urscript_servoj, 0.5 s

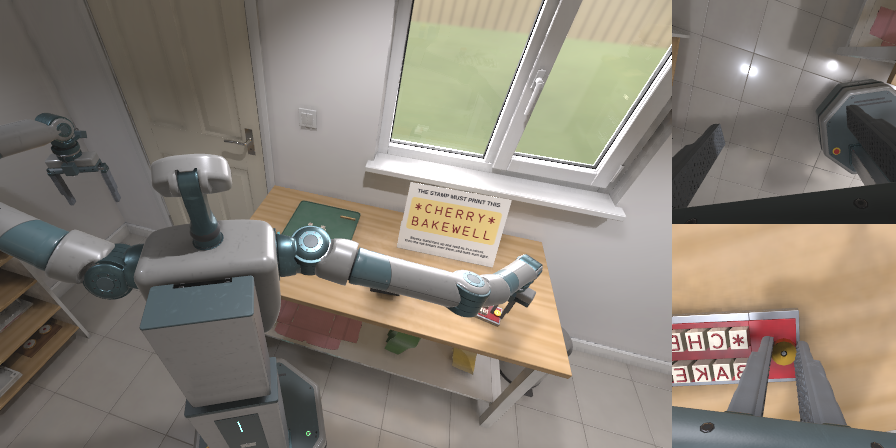R joints 109 116 -120 51 -88 75 166, 42 -941 34, 0 0 -100, -76 -65 0, 23. L joints -18 123 24 112 120 -81 32, 475 439 377, 0 0 -100, 0 -100 0, 128. Torso joints 714. Base. Camera -543 -174 1112, 72 -16 -67, -18 -98 4
servoj([1.8940, 2.0252, -2.0960, 0.8971, -1.5316, 1.3012, 2.9056]) # right
rq_move(209) # right
servoj([-0.3158, 2.1426, 0.4220, 1.9553, 2.0943, -1.4181, 0.5558]) # left
rq_move(0) # left
set_torso([0.714])
set_base([0.000, 0.000, 0.0000])

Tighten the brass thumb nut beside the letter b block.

servoj([1.8473, 2.0330, -2.0360, 0.9290, -1.5365, 1.3246, 2.9303]) # right
rq_move(187) # right
servoj([-0.3159, 2.1418, 0.4214, 1.9554, 2.0936, -1.4179, 0.5555]) # left
set_base([0.000, 0.000, -0.0003])
